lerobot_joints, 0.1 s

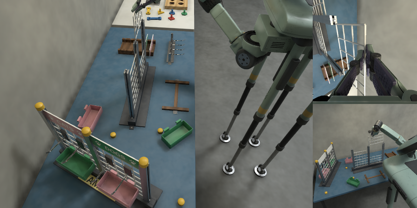R joints 47 117 -53 88 -99 97 -47, 803 16 485, 71 -4 -70, 70 5 71, 4. Torso joints 583. Base. Camera 598 973 931, 8 -66 -75, -99 -12 0
{"j1.pos": 47.1, "j2.pos": 116.6, "j3.pos": -52.5, "j4.pos": 88.3, "j5.pos": -98.6, "j6.pos": 97.3, "j7.pos": -46.8, "grip.pos": 4, "t1.pos": 583.2, "forward.pos": 0.0, "left.pos": 0.0, "turn_left.pos": 0.0}

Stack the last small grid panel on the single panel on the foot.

{"j1.pos": 47.7, "j2.pos": 116.0, "j3.pos": -53.0, "j4.pos": 90.4, "j5.pos": -99.1, "j6.pos": 96.9, "j7.pos": -46.0, "grip.pos": 0, "t1.pos": 583.2, "forward.pos": -0.1, "left.pos": 0.1, "turn_left.pos": 0.0}
